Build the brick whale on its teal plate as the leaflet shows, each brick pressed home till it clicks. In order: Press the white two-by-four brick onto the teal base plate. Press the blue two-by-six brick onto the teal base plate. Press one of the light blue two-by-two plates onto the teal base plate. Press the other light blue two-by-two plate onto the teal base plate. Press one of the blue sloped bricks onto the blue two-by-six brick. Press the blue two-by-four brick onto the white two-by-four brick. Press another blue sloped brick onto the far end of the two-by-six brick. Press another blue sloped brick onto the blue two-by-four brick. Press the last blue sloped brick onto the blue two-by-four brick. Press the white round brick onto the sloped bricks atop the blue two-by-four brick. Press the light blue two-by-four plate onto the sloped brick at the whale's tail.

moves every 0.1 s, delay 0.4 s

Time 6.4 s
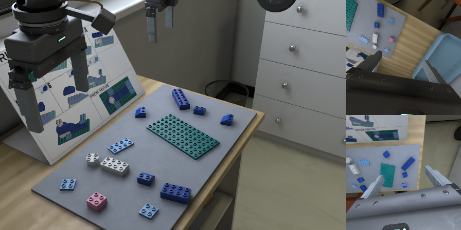C535 R490600500500600500536500593110e561562478 L454578370500600500464500407110e483484323

hold
B500500496
B502500486
B503500472
R501501502 L500500503 B505500458
B506500447
R501501503 L500499504 B508500437
R501500502 B508499430
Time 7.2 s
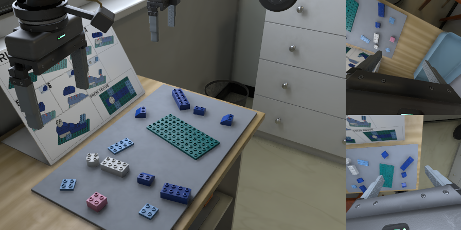C535 R492600503500600500539500592110e562562479 L453578374500600500462500408110e482484325

B509499425
L501500500 B509499424
L501500501 B509499426
R501500500 B508499429
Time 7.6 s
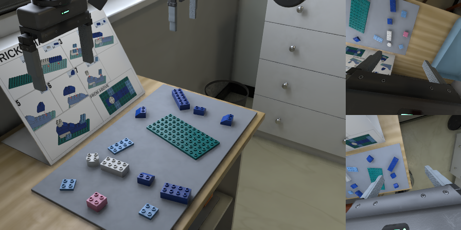C535 R509600524500600500553500585110e573562487 L449578403500600500447500415110e470484347

B507499433
B506499443
R500499499 L500499498 B506500454
B504500467
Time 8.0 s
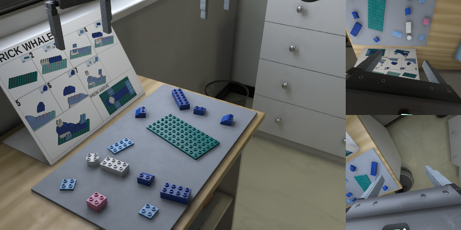C535 R536600546500600500571500571110e591562496 L451578442500600500430500429110e460484382

R498499498 L499500497 B502500480
R498499498 L499500497
R498499498 L499499497
hold
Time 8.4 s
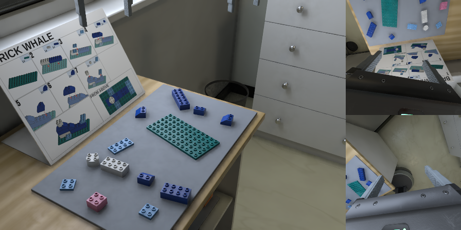C535 R559600558500600500581500559110e606562500 L458578469500600499419500441110e457484411

L500500499
hold
hold
hold
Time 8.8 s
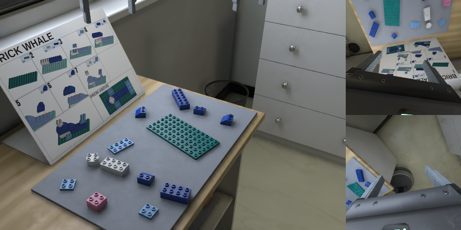C535 R562600559500600500582500557110e609562500 L459578471500600500418500443110e457484416

hold
hold
R500503500 L500503500
R500510500e500509500 L500510500e500509500
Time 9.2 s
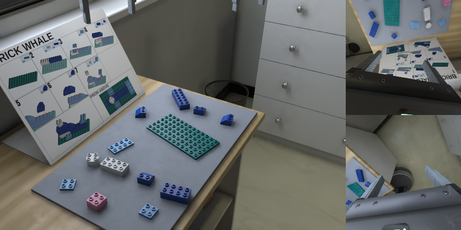C535 R562600559500600500582500557110e609562500 L459578471500600500418500443110e457484416

R501519500e500518500 L500518500e500518500
R500526500e501525500 L500526500e500525500
R499527500e501524500 L500528500e500527500
R500525500e501523500 L500525500e500524500
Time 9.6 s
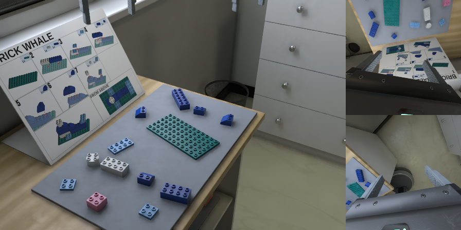C535 R562601559500600500582500557110e609562500 L459579471500600500418500443110e457485416

R500522500e500522500 L500521500e500522500
R501521500e500522500 L501521500e500522500
R501520500e499522500 L501520499e500521500
R500514500e498521500 L500515500e500517499
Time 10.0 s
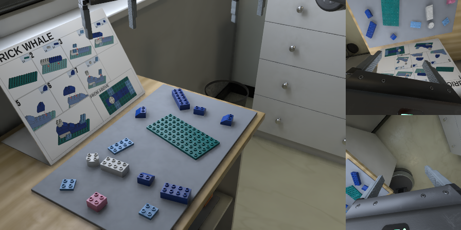C535 R562611559500600500582500557110e609570500 L459589471500600500418500443110e457493416

R499506500
hold
hold
hold
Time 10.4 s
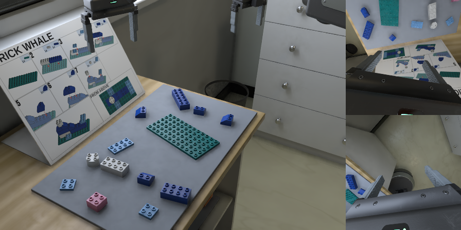C535 R562619559500600500582500557110e609579500 L459597471500600500418500443110e457502416

hold
L501506493500503500460
L501511485500507500460
L501517477500519500460
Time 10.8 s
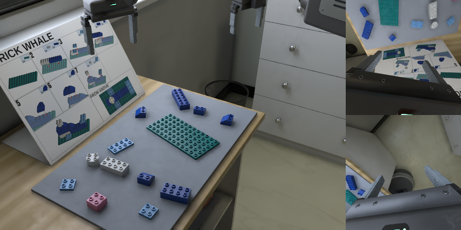C535 R562620559500600500582500557110e609582500 L459598471500600500418500443110e457504416

L501519474500531500460
L502521472500538500460
L502521472500540500500
L502521472500541500500e495503482
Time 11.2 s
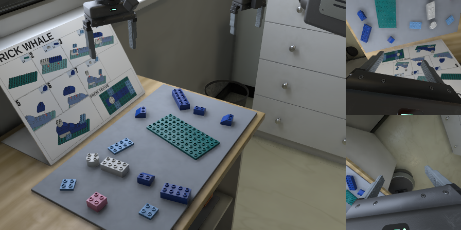C535 R562620559500600500582500557110e609582500 L459601468500600500414500449093e456505414

L502520473500541500500
L500500500500500500500
hold
hold
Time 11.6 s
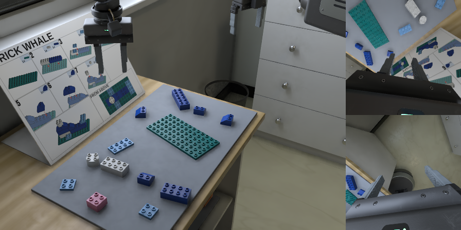C535 R562620559500600500582500557110e609582500 L460609457500600500400500498046e453508406

hold
hold
R500500499500502500500 L500500498
R500506499500512500500 L501505492500504500500
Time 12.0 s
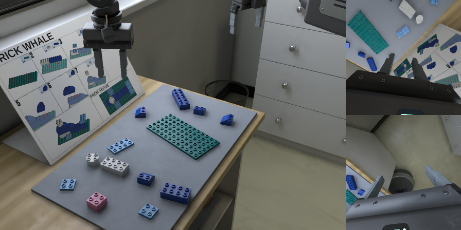C535 R562620559500600500582500557110e609582500 L460610455500600500400500505046e453509404

R500514500500525500500 L501511485500510500500
R500520500500535500500 L501517478500523500500
R500520500500538500500 L501519475500534500500
R501516500500532500500e502502500 L502521473500541500500e496514478
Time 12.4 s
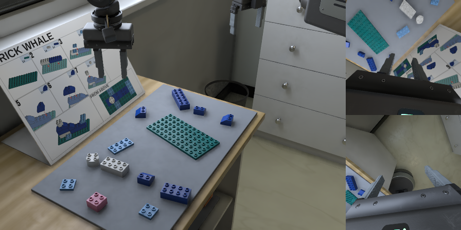C535 R562620559500600500584500555110e609582500 L460610455500600500400500505046e453509404

R500511500501522500500e503503499 L502521473501542500500
R500506500500511500500 L502522473500543500500e497516475
L501522473500543500500e498514477
L501522474500543500500
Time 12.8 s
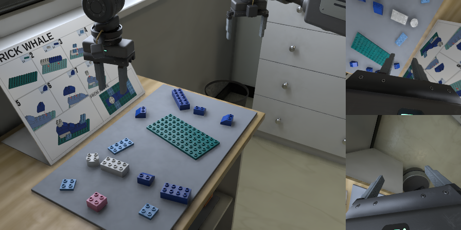C535 R562628559500600500599500512110e611583500 L460617447500600500408500539046e451511399

L502523475500543500500e500514481
L502524476500543500500e501517482
L501525476500542500500e501515483
L501526478500542500500e501513486
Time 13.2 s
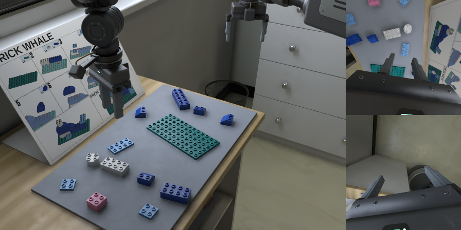C535 R562630559500600500600500497110e612584500 L461626436500600500445500583046e450518390

L501527480501542500500e502515487
L501527486501536500500e503517493
R500500500 L501526490500528500500
L501520496500516501500
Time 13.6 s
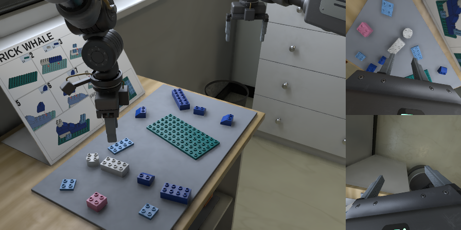C535 R562630559500600500600500498110e612583500 L461635426500600500499500600046e450523383

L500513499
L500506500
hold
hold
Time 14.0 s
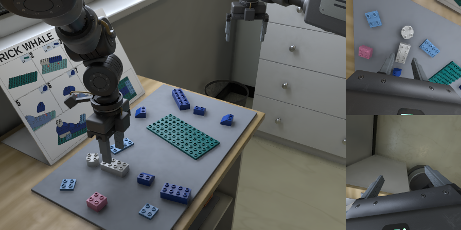C535 R562630559500600500600500498110e612583500 L462646421500600500543500590046e451529381

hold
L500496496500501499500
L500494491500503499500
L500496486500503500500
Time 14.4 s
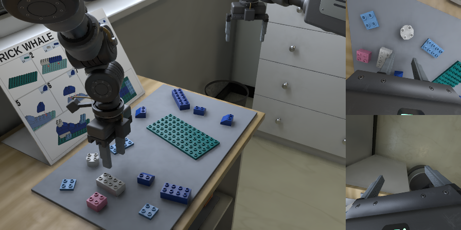C535 R562630559500600500600500498110e612584500 L462648421500600500545500589046e452532382

L500501486500503500500
L500504490e501504489
L499504496e502507493
L500503499
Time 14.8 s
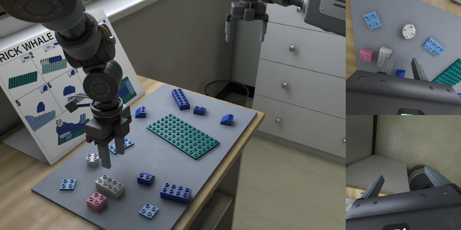C535 R562630559500600500600500498110e612584500 L462647419500600500547500588046e451531380

hold
hold
L500500500
hold
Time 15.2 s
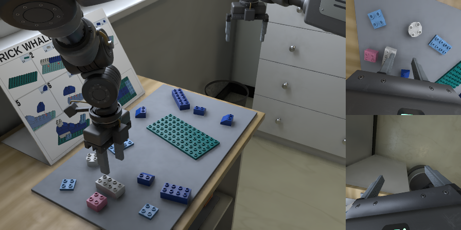C535 R562630559500600500600500498110e612584500 L461648415501600500549500587046e452532375

hold
L500494496500502500496
L500489491500503500500
L499489480500506500500
L499495472500508500500
L499502473500507500500
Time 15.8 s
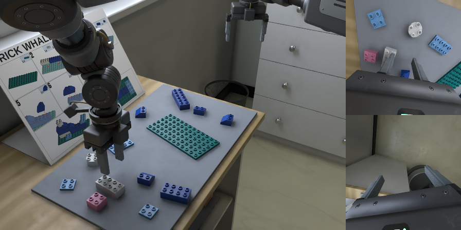C535 R562630559500600500600500498110e612583500 L461648415501600500549500587046e452532375

L499508482500505500500
L500508492
L500507497
hold
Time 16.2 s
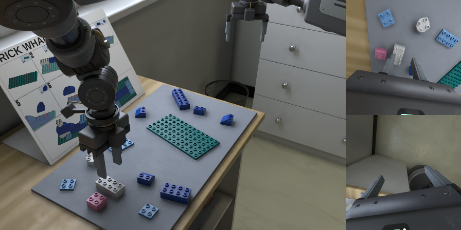C535 R562630559500600500600500498110e612583500 L461645407500600500557500582042e452529368

hold
L501500500
hold
hold
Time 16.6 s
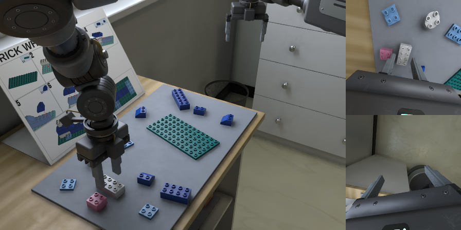C535 R562630559500600500600500498110e612583500 L461648404500600500559500581042e453530365

hold
L500506500
L500512500
L501515500
L501512500
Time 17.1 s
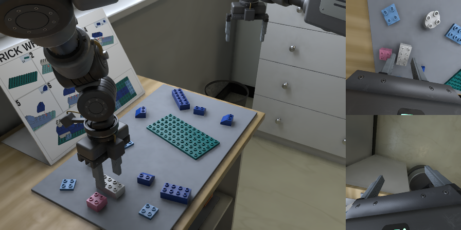C535 R562630559500600500600500498110e612583500 L461648404500600500559500581042e453530366

L500508500
L500504500
hold
hold
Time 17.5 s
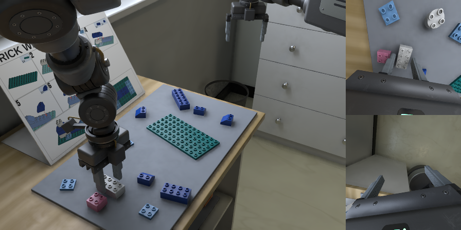C535 R562630559500600500600500498110e612583500 L461653404501600500559500581042e453533367

L500500500
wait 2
L500500500500500500460
L500500500500500501460
L500500500500500501460
L501499500500500500500
L500499500500500500490
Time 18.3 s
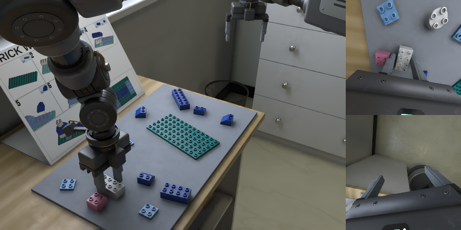C535 R562630559500600500600500498110e612583500 L461654404500600500559500581042e453534368

L500500500500500500490
L500500500500500500490
hold
hold
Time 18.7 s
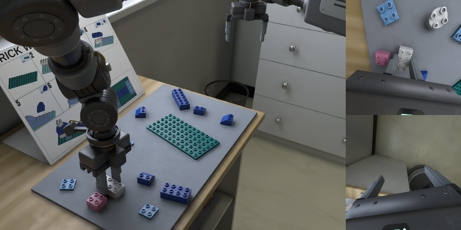C535 R562630559500600500600500498110e612583500 L461654404500600500559500581030e453534368

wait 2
L500492500
L502483502
L513478510500501500500
L525479520500502500500e496491513
L536485530500503500500e497500528
L541493535499504500500e498507539
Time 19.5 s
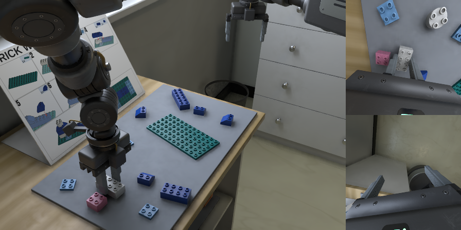C535 R562630559500600500600500498110e612583500 L461654404500600500559500581030e453534368

L543499537499505499500e501513545
L543500536500505499500e504514548
L544500536500504500500
L544500535500504500500
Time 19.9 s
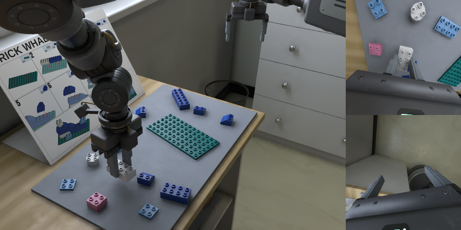C535 R562630559500600500600500498110e612583500 L469646411500600500561500579030e452531372

L544500536500504500500
L543500536500504500500
L542501535500504500500e521512553
L537503531500504500500e522511547
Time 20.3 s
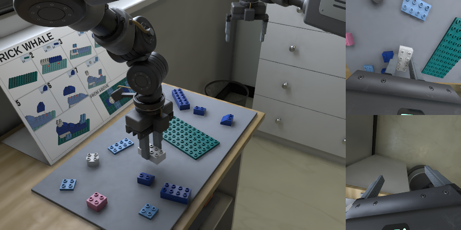C535 R562630559500600500600500498110e612584500 L486646425500600500566500575030e453536390

L528507523500503500500e519510535
L518510514
L509510507
L503509502
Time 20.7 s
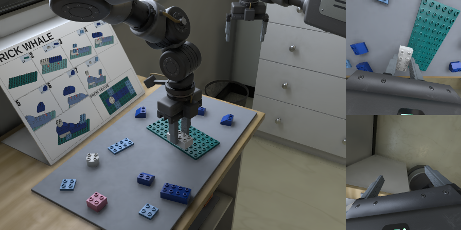C535 R562630559500600500600500498110e612584500 L503646439500600500570500572030e460542411

L500505500
R500500500 L500502500
hold
L500500500
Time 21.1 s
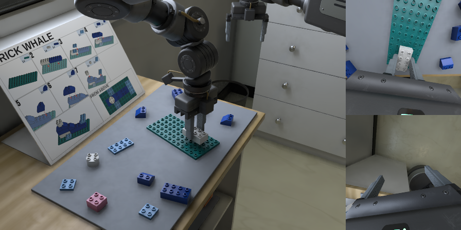C535 R562630559500600500600500498110e612584500 L512649446500600499572500570030e466546421

hold
hold
hold
hold
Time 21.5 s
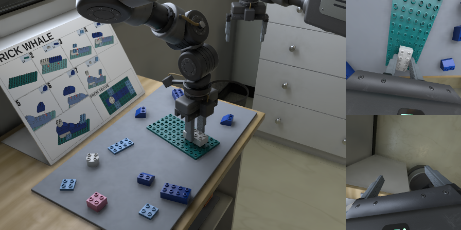C535 R562630559500600500600500498110e612584500 L512650446500600500572500570030e467547421

hold
L500503500
L499505500
L500506499
L500505499
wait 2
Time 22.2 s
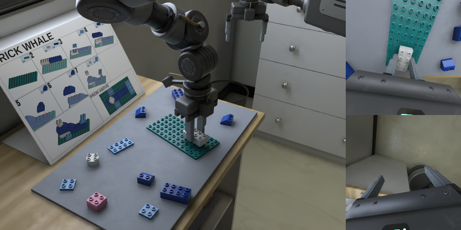C535 R562630559500600500600500498110e612584500 L512651446500600500572500570030e467547421

hold
L500506499
L500510499
L500513499
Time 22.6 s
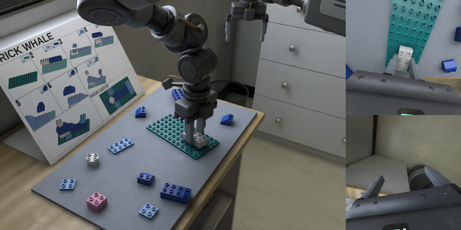C535 R562630559500600500600500498110e612583500 L512652446500600500572500570030e467548421

L500515499
R499501501500500500500 L500516499
L500513499
L500505499
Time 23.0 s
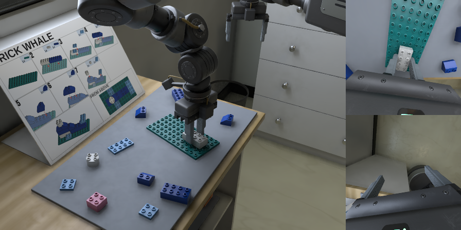C535 R562630559500600500600500498110e612583500 L512652446500600500572500570030e467548421

L500499499
L500498499
R499499500
hold
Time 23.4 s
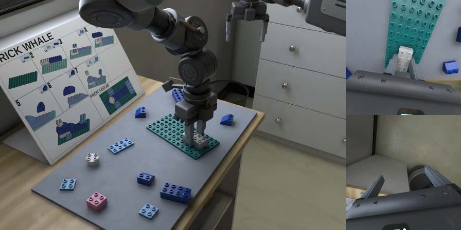C535 R562630559500600500600500498110e612584500 L512654446500600500572500570030e467549421

hold
hold
L500500501500501500516
hold
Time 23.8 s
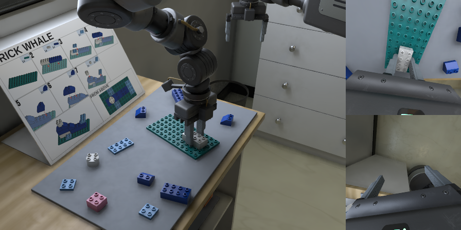C535 R562630559500600500600500498110e612584500 L512653446500600500572500570030e467549420

hold
hold
hold
hold
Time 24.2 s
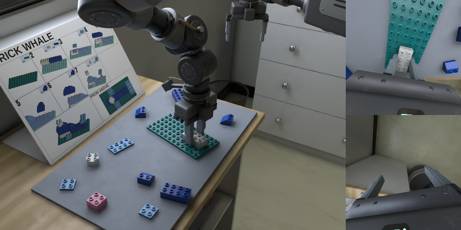C535 R562630559500600500600500498110e612584500 L512653446500600500572500569037e467549421

L500490500
L499481503
L497477521500505500500
L494480540500510500500
L492487555500515500500e513482534
